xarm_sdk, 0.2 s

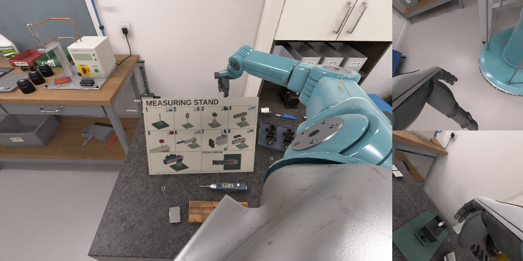R 460 -658 1031, -2 0 -100, 78 -62 -1, 47, tips 15 16 125, 21 77 125, 4 78 126. L 10 325 582, -47 0 -88, -88 0 47, 96, tips 15 12 123, 21 -106 124, 4 -106 125. Base. Head -48 45. Camera 92 -60 1477, 47 -53 -71, -74 -67 0
right.set_servo_cartesian([459.7, -658.3, 1031.1, -179.2, 0.7, 51.6])
right.set_gripper_position(413)
right.move_thumb(15.4, 15.9, 124.6)
right.move_index(20.9, 77.2, 125.3)
right.move_middle(4.3, 77.8, 125.7)
left.set_servo_cartesian([9.7, 325.3, 581.9, 151.9, 0.1, -90.1])
left.set_gripper_position(850)
left.move_thumb(15.2, 12.0, 123.1)
left.move_index(21.2, -105.7, 124.2)
left.move_middle(4.1, -106.2, 125.3)
base.move(0.0, 0.0, 0.0)
head.move(-48.1, 45.0)

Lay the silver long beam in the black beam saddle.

right.set_servo_cartesian([458.6, -658.6, 1031.4, -179.3, 0.6, 51.6])
right.set_gripper_position(418)
right.move_thumb(15.2, 15.9, 124.6)
right.move_index(20.8, 78.6, 125.3)
right.move_middle(4.3, 77.9, 125.7)
left.set_servo_cartesian([9.2, 325.2, 582.0, 151.9, 0.1, -90.1])
base.move(-18.1, -5.2, -2.1)
head.move(-48.2, 45.1)
